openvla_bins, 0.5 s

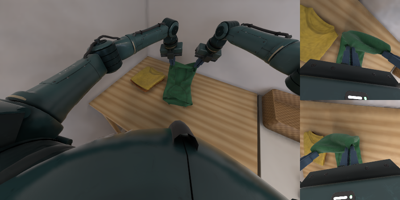R 277 -205 591, -13 33 94, 97 24 5, 5. L 138 -227 611, 27 38 88, 94 8 -32, 4. Base. Head 14 53. Camera 1276, 0 -61 -79

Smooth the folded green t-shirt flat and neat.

118 172 123 108 125 130 14 119 172 123 108 125 130 14 128 128 128 128 128
